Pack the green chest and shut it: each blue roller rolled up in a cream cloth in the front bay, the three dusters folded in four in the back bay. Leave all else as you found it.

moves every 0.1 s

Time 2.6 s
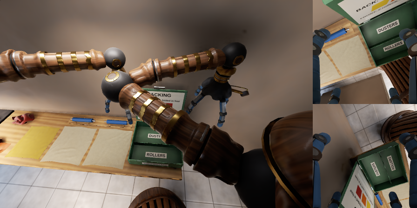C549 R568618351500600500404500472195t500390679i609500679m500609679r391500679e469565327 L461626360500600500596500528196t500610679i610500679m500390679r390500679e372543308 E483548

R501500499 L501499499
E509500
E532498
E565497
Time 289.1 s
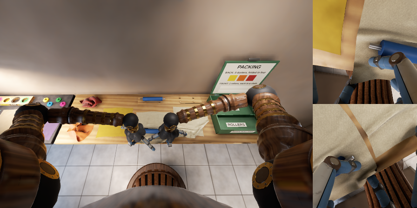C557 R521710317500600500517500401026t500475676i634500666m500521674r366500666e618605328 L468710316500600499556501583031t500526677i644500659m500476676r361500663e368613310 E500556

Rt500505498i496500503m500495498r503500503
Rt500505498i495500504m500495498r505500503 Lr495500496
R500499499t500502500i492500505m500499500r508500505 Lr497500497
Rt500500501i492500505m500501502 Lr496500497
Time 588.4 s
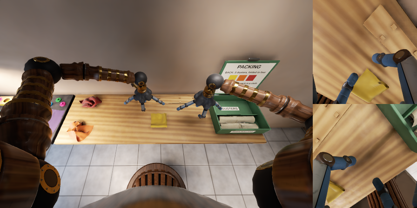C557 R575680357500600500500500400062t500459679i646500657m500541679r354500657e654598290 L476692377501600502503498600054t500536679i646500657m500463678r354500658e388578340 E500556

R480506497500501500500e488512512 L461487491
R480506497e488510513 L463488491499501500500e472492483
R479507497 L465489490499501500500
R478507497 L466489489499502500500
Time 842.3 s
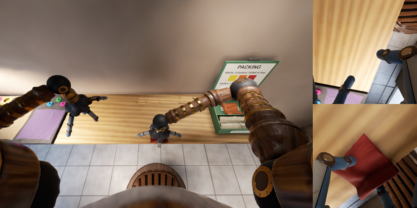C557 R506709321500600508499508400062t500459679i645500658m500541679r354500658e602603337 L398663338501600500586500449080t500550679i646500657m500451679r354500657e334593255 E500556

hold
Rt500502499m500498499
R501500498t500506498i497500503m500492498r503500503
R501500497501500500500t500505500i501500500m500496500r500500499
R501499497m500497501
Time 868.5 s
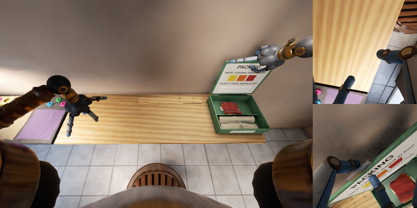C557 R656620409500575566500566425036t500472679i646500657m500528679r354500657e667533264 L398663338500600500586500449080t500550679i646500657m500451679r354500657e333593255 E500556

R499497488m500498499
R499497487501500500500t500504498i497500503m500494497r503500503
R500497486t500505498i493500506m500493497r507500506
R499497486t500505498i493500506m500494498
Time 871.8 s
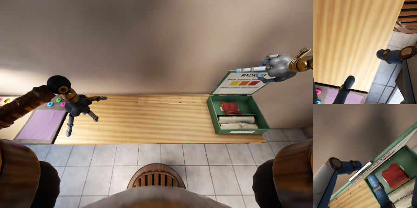C557 R656618388500575567500567425029t500476679i646500657m500524679r354500657e673560238 L398663338501600500586500449080t500550679i646500657m500451679r354500657e333592255 E500556

Re499534501
Re498532502
Re496536505
Re495535506
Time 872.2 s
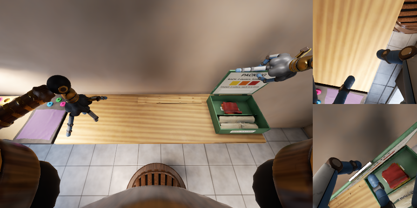C557 R656619388500575567500567425029t500476679i646500657m500524679r354500657e672576238 L398664338500600500586500449080t500550679i646500657m500451679r354500657e333593255 E500556

Re495532505
Re494532506
Re493531507
Re492530508
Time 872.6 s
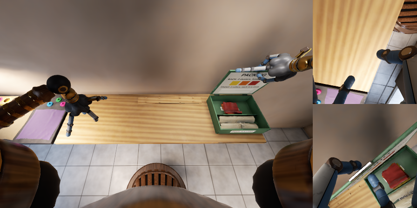C557 R656618388500575567500567425029t500476679i646500657m500524679r354500657e669590240 L398663338500600500586500449080t500550679i646500657m500451679r354500657e333593255 E500556

Re491530509
Re490530510
Re489529511
Re488528511
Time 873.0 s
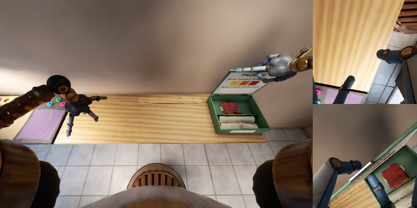C557 R656618388500575567500567425029t500476679i646500657m500524679r354500657e665603244 L398663338500600500586500449080t500550679i646500657m500450679r354500657e333593255 E500556

Re487528513
Re487526513
Re487525513
Re486524514
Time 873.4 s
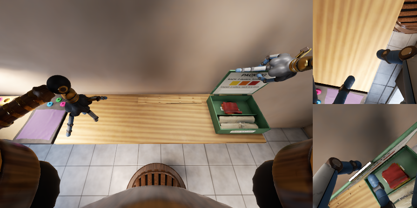C557 R656618388500575567500567425029t500476679i646500657m500524679r354500657e659615248 L398663338500600500586500449080t500550679i646500657m500451679r354500657e333593255 E500556

Re485523514
Re485521514
Re485520515
Re485520515
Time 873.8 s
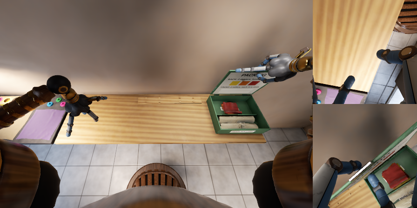C557 R656619388500574567500567426029t500476679i646500657m500524679r354500657e653624254 L398663338500600500586500449080t500550679i646500657m500451679r354500657e333593255 E500556

Re484518516
R500499498t500499500m500501500e485516513
R500500493e490512504
R499502487
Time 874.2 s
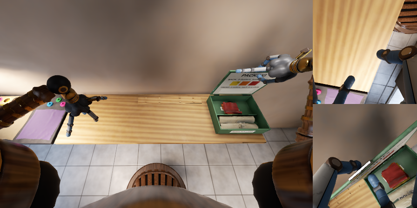C557 R656619386500575567500567425031t500475679i646500657m500525679r354500657e647631258 L398664338500600500586500449080t500550679i646500657m500451679r354500657e333593255 E500556

R500502484
R500502483
R500503482500500500500
R499503481
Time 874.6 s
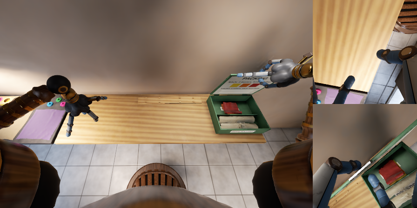C557 R656620379501574567500567426031t500475679i646500657m500525679r354500657e645635254 L398663338500600500586500449080t500550679i646500657m500451679r354500657e333593255 E500556

R499503480
R500504480
R500505479e488514492
R500505479e486515493
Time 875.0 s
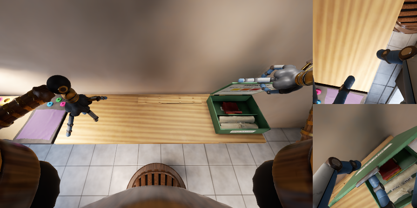C557 R656622370500574567500567426031t500475679i646500657m500526679r354500657e641640248 L398663338500600500586500449080t500550679i646500657m500451679r354500657e333593255 E500556

R500506480
R500508480
R500509479
R500510479
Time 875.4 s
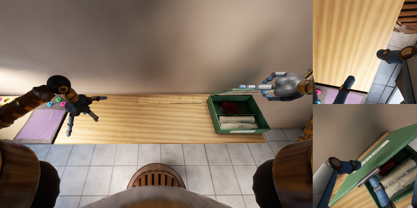C557 R656626362501574567500567426031t500475679i646500657m500526679r354500657e635645243 L398663338501600500586500449080t500550679i646500657m500451679r354500657e333593255 E500556

R500511479500500500500
R500512479m500499499e479517495
R500513480e474520502
R500513482e472520505
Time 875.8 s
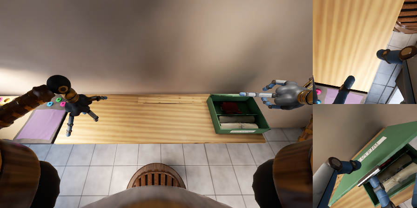C557 R656632353500574567500567426032t500475679i646500657m500526679r354500657e625653240 L398663338500600500586500449080t500550679i646500657m500451679r354500657e333593256 E500556

R500514482e472518506
R500515482e471517506
R500516483e471516507
R500517484m500498499e471514507
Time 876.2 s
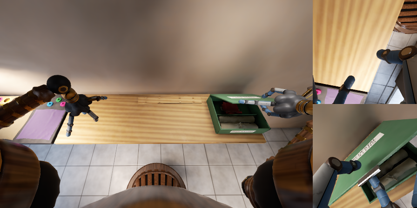C557 R656639346500574567500567426032t500475679i646500657m500526679r354500657e612661242 L398663338500600500586500449080t500550679i646500657m500451679r354500657e334593255 E500556

R500517485e472513507
R500518485e473512507
R500518486e474510506
R500518487e475508506
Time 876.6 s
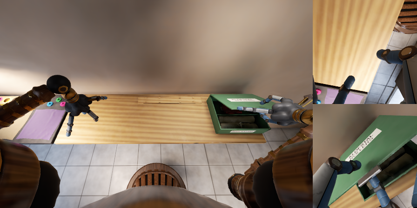C557 R656647340500574567500567426032t500475679i646500657m500526679r354500657e599667245 L398663338500600500586500449080t500550679i646500657m500451679r354500657e334593255 E500556

R501518488e477507505
R500518489m500498500
R500517489
R501517490m499497500
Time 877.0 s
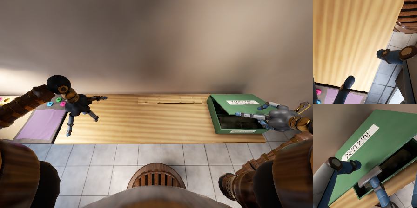C557 R656655335500574567500567426032t500475679i646500657m500526679r354500657e590670246 L398663338501600500586500449080t500550679i646500657m500451679r354500657e334593255 E500556

R501517491
R500517491
R500517492m500497499
R501517492m500498498
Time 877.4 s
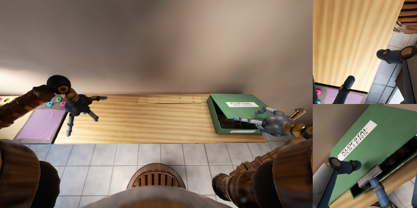C557 R656663332500574567500567426031t500475679i646500657m500525680r354500657e582671245 L398663338501600500586500449080t500550679i646500657m500451679r354500657e334593256 E500556

R501516493
R501516493
R501517493
R500517494
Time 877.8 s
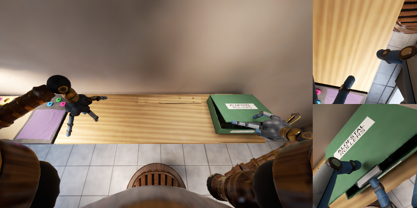C557 R656670329500574567500567426031t500475679i646500657m500525679r354500657e576672246 L398663338501600500586500449080t500550679i646500657m500451679r354500657e334593255 E500556

R500516495
R501514495
R500511496
R500508497m501498499
